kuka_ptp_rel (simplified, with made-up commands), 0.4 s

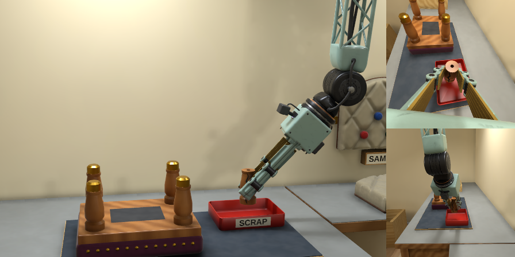R joints 59 43 132 130 37 7, 535 -530 903, 63 -15 -76, -25 -97 -1, 39. Torso joints 149. Base. Camera 896 626 1268, -18 -97 -18, -98 18 1

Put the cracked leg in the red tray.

PTP_REL {A1 -0.02, A2 0.18, A3 -0.93, A4 -0.29, A5 -0.46, A6 1.37}
GRIP(0.0)
